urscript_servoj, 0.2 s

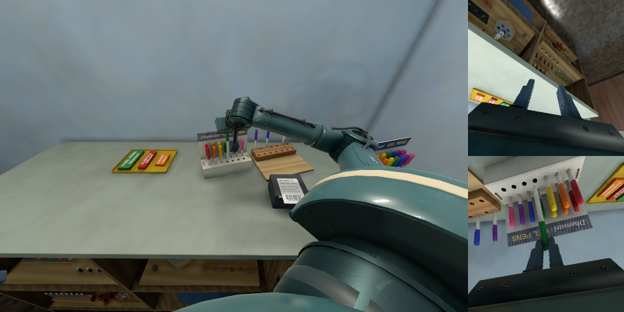R joints 58 69 -48 116 39 -80 63, 542 -396 218, 73 -30 -62, 39 92 2, 12. L joints 120 60 -125 122 -103 59 -125, 467 244 138, 42 -7 -90, 17 99 0, 46. Torso joints 370. Base. Head -40 36. Camera 97 -56 494, 62 -52 -58, -64 -77 0
servoj([1.0143, 1.2092, -0.8435, 2.0236, 0.6826, -1.4011, 1.1047]) # right
rq_move(228) # right
servoj([2.0962, 1.0512, -2.1818, 2.1301, -1.7971, 1.0354, -2.1873]) # left
rq_move(149) # left
set_torso([0.370])
set_base([0.000, 0.000, 0.0000])
set_head([-0.6984, 0.6212])

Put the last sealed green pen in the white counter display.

servoj([0.9959, 1.1967, -0.8535, 2.0186, 0.6566, -1.3885, 1.1186]) # right
rq_move(234) # right
servoj([2.0962, 1.0520, -2.1817, 2.1299, -1.7967, 1.0349, -2.1883]) # left
set_base([0.000, 0.000, 0.0004])
